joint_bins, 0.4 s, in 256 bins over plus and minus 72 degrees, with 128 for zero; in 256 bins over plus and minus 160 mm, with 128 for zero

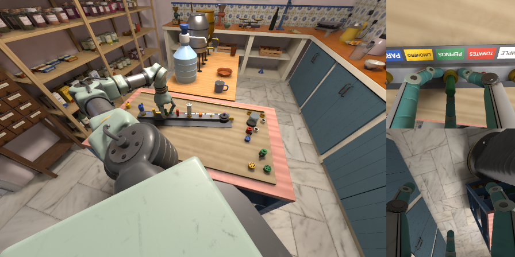R joints 110 69 -87 112 -126 136 84, 396 -381 268, 0 0 -100, 0 100 0, 142, tips 0 -82 147, 71 41 147, -71 41 147. L joints 108 112 -111 98 -130 105 -49, 202 658 60, 0 0 -100, 100 -5 0, 35, tips 0 26 147, 22 -12 146, -22 -13 146. Torso joints 357. Base. Head 61 48. Camera 61 70 570, 32 59 -74, 87 -48 0

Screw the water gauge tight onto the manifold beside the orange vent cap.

128 128 128 128 128 128 128 255 128 128 128 128 128 128 128 128 128 120 128 145 130 126 140 123 75 128 131 128 130 126 128 126 127 128 128 128 128 128 128 128
